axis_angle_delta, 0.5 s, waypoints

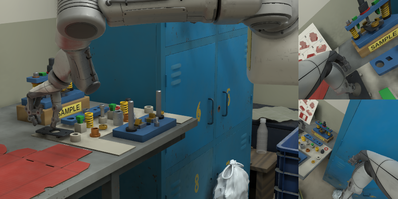R 288 -456 312, -11 12 -99, 94 -31 -14, 104, tips 9 -10 133, 25 112 135, 7 113 135, -11 113 131. L 719 2 37, 7 -2 -100, -96 26 -7, 46, tips 13 -19 134, 25 -82 135, 7 -82 135, -11 -44 72. Camera 89 1317 466, 22 -94 -25, -97 -23 -1

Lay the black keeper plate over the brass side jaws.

right position: 0.0 0.0 0.0
left position: -0.1 0.0 -2.0; thumb: 0.0 0.1 0.0; index: 0.1 0.0 0.0; middle: 0.0 0.0 0.0; ring: 0.0 0.0 -0.1
